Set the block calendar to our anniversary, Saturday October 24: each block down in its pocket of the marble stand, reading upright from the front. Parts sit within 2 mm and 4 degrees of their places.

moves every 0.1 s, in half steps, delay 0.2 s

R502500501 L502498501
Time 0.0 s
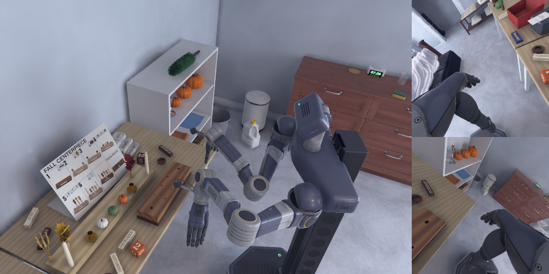C538 R522781568489599494530509595096t515488623i521606624m504606625r487607622l472604602e570756491 L504783455494599508511493599096t515512623i521394624m504394625r487393622l472396602e544715411

hold
Ri501500500r500489501l500498501
Ri502500500m501500500r500458494l502476507
Rm502500500r502436467l506446496
Rm502500500r503447447l507438468
Ri501500500r502475452l504460454
Rl502486464
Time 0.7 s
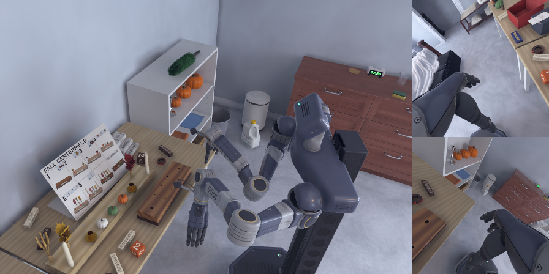C538 R522781568489599494530509595096t515488623i523605624m505606625r488565615l474579609e570756491 L504783455494599508511493599096t515512623i521394624m504394625r487393622l472396602e544715411

hold
Rt500501500i500499500m500499500r500500498l501501493
R493500495499498502500t500509501i500488501m500491500 L504494495501498503500e504506491
R481504484498492506500t500511501i500485501m500488500 L504488484504496506500e511518474
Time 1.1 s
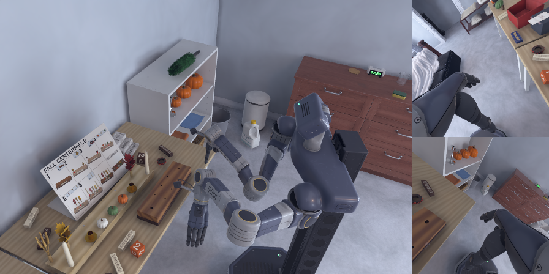C538 R522781568489599494530509595096t515488623i524605624m506606625r490540567l478538564e570756491 L504783455494599508511493599096t515512623i521394624m504394625r487393622l472396602e544715411

R465508469498488510500t500514501i500487501m500488500 L505480472510492508500e519530458
R453512457497484514500t500506500i500495500m500495500 L507472462513488512500e531530446
R442514446496480516500t500505500i500498500m500495500 L509468452515486515500e543534438
R434516439497476518500t500504500m500498500r500500499 L509462445519484516500e553538433
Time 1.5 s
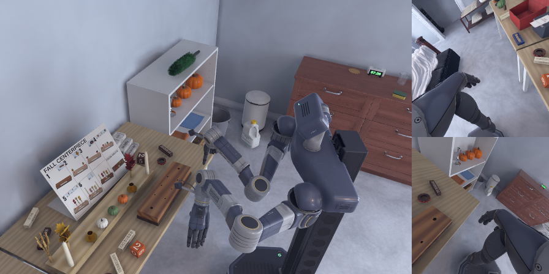C538 R517782564485599493525511596080t515499624i524591626m506595625r490540567l479539559e571757490 L504781452490599511508490599096t515512623i521394624m504394625r487393622l472396602e547719406

R431518435496476520500t500512500i500495500m500495500r500500497l500500498 L508460443519482516500e555538440
R430518433494476521500t500504500i500499500m500499500r500500499l500499500 L508460443518482518500e558530448
R430518433494474521500t500498500i500501500m500498500l500500501 L510460444518482518500e565514453
R431518431494474521500r500500501 L510458444518482518500e571496458
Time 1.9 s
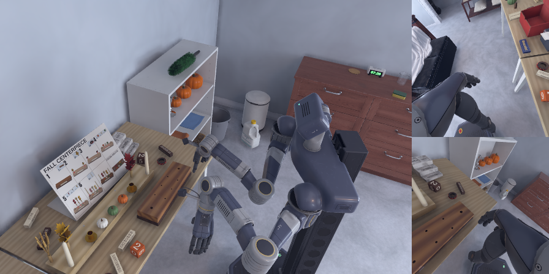C538 R502785550475596487506515599069t515506624i524588626m506591625r490540566l479539559e576759489 L505773440476594523498476597096t515512623i521394624m504394625r487393622l472396602e558726392

R432518429494476521500t500496500 L509460445519484516500e576488462
R434518430494476521500 L509462445519484516500e575486470
R434518430495474522500 L507464451517484516500e568490476
R434518428495474522500 L508470460514488514500e559492483
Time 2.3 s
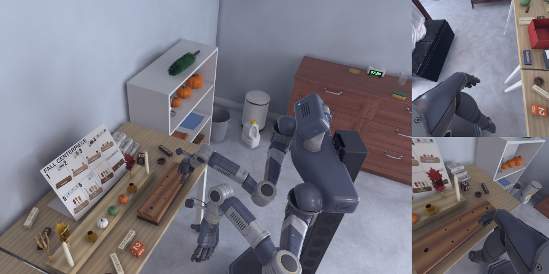C538 R486789534464590477485519597070t515505624i524589626m506589625r490540566l478539560e578761488 L506764428460586532490462592096t515512623i521394624m504394625r487393622l472396602e574727382

R435520426494476519500 L506478470511490511500e543494490
R437520427494476519500 L504482480508492507500
R439520428495474522500 L503488488
R440522424495474522500
